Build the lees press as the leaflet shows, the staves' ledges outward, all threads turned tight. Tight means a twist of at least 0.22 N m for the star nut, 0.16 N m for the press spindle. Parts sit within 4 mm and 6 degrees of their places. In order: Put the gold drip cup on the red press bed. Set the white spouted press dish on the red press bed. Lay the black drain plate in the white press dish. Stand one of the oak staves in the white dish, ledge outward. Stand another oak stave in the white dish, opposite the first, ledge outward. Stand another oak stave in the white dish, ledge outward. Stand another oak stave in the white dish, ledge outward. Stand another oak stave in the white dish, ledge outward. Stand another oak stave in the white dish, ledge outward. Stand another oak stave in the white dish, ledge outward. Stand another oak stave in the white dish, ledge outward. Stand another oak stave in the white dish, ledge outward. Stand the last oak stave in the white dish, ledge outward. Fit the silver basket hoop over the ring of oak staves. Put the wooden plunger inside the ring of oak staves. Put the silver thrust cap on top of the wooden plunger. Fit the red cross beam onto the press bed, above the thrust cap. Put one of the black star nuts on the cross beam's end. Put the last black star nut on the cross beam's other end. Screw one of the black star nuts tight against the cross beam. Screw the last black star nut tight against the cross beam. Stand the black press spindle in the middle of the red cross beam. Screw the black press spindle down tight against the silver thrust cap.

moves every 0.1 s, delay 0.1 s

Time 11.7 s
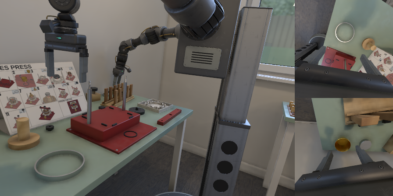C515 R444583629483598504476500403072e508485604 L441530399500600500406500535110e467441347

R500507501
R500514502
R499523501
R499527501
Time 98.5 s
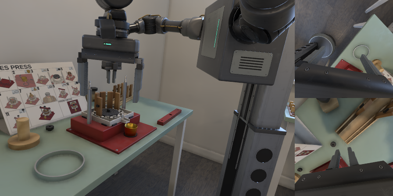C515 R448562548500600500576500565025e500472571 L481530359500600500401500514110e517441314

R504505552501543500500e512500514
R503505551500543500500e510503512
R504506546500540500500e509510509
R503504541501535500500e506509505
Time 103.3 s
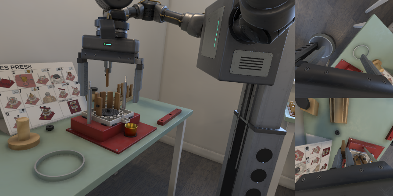C515 R447541521500600500600500496011e495453558 L481530359500600500401500514110e517441314

R497473441500492500500e488475455
R496474441500492500500e490476452
R496473442500492500500e492481453
R497475445499492500500e494485455
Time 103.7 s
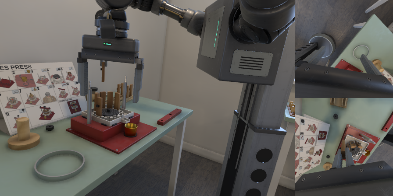C515 R447530496500600500600500508011e490443539 L481530359500600500401500514110e517441314

R497478450499493500500
R498487456500493500500
R498499458500492500500
R498515465500492500500
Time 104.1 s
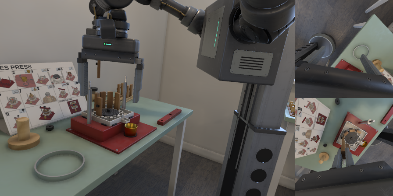C515 R446522475500600500598500519011e489438520 L481530359500600500401500514110e517441314

R498530478499492501500
R499542489499492501500
R500551497499493500500
R500554501500493500500
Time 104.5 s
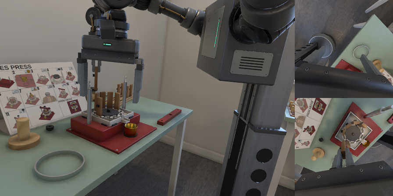C515 R446534466500600500596500529011e486446511 L481530358500600500401500514110e517441314

R500553501500493500500
R500542499500495501500
R500529500500497501500
R500515500
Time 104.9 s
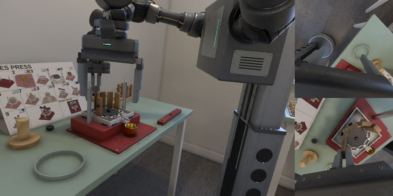C515 R446557466500600500592500538011e482460510 L481530359500600500401500514110e517441314

hold
hold
hold
hold
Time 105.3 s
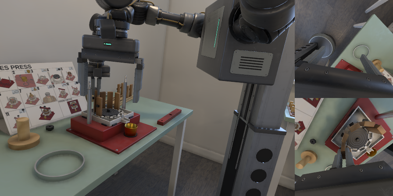C515 R446559466499600499592501539011e482463510 L481530359500600500401500514110e517441314

hold
R500502501500499499500
R500503502
R500504502
